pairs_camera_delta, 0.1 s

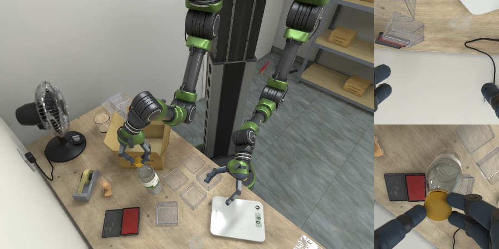R -182 127 874, 5 77 64, 99 -14 9, 22, tips 0 -20 144, 12 19 146, -12 19 146. L 121 256 929, -70 72 -3, 61 57 -55, 100, tips 0 59 145, 12 -58 147, -12 -58 147. Camera 1867, -1 -69 -72

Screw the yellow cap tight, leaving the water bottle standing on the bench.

R: position x=-23 y=-4 z=+39 rotation rx=+0.1 ry=+0.7 rz=+0.0 grip=-14 thumb thumb_x=+0 thumb_y=+25 thumb_z=-11 index index_x=+0 index_y=-21 index_z=-10 middle middle_x=+0 middle_y=-24 middle_z=-11 | L: position x=+0 y=+0 z=+0 thumb thumb_x=+0 thumb_y=+1 thumb_z=+0 index index_x=+0 index_y=+0 index_z=+0 middle middle_x=+0 middle_y=+0 middle_z=+0
